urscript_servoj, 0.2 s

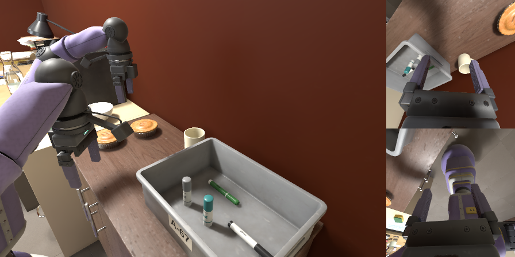R joints 126 4 -73 83 -67 110 -94, 325 52 253, 0 0 -100, 0 -100 0, 68. L joints 13 124 18 85 124 -109 6, 300 357 288, 0 0 -100, 0 100 0, 68. Torso joints 193. Camera 571 -279 542, -9 86 -50, 99 10 -1
servoj([2.1965, 0.0666, -1.2825, 1.4410, -1.1633, 1.9121, -1.6326]) # right
rq_move(0) # right
servoj([0.2194, 2.1666, 0.3137, 1.4884, 2.1702, -1.8953, 0.1126]) # left
rq_move(0) # left
set_torso([0.193])

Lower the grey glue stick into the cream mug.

servoj([2.1953, 0.0414, -1.2103, 1.4215, -1.1865, 1.9763, -1.6061]) # right
servoj([0.2345, 2.1647, 0.3577, 1.4616, 2.1659, -1.9464, 0.1145]) # left
set_torso([0.174])
